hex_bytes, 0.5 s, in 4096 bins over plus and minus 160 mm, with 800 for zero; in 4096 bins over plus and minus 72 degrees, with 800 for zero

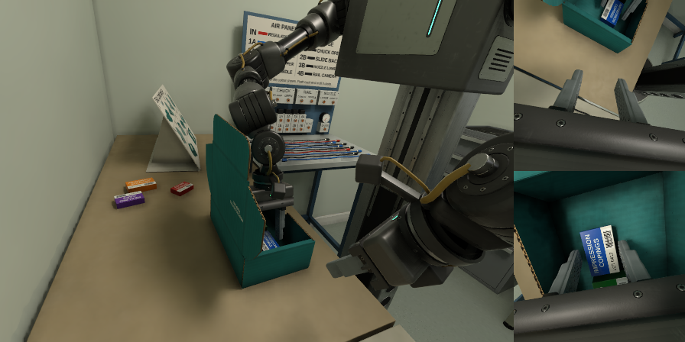R 60 362 443, 10 97 -22, -91 0 -41, 51. L 154 238 256, -24 82 52, 79 -14 59, 45. Base. Camera 394, 4 41 91, 100 -10 0

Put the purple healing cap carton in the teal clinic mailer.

52A81E3D878283C94B899800800800800800800977800800800
